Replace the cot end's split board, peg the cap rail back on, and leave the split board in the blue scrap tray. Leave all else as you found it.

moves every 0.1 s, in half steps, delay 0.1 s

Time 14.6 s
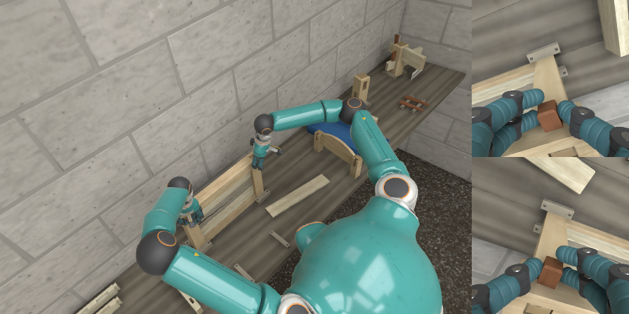C546 R488746470487598514457507410013t500485645i512514646m488516646e571689466 L422745410488598515406493468013t500514645i512486646m488484647e432658333

Rm500490497 Li500508497m500510496
R502500496i500494498m500489496 L503500498i500506498m500511496
R507500491m500488496 L506500494m500512496
R512500486 L513500487t500490496
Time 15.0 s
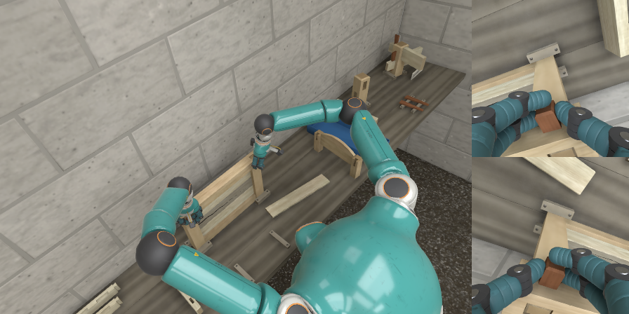C546 R489746470487598514457507410006t500487644i512506643m488515646e571688466 L422745409488598515406493468006t500512644i512494643m488484646e432658332

R519500477 L522500478
R529500466 L530500468i500501500m500513496
R535500461m500488496 L535500461e493494465
R535502458 L535502458e491498466
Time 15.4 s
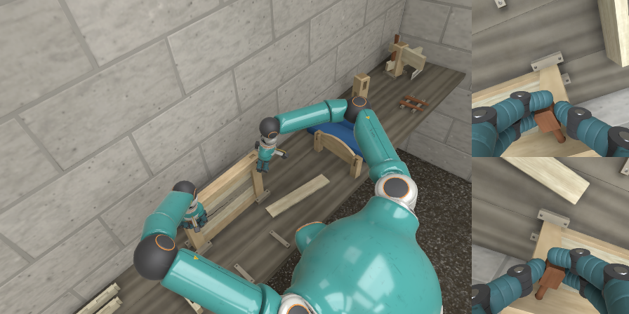C546 R494746463486598515457508410006t500488644i512506643m488516647e576688466 L428745403487598515406493468005t500511644i512494643m488483647e432655327

R530508457 L533512457
R510528454 L523538461i500501500m500515495
R486544453 L513558467e478528487
R465564449 L504584472e472546503
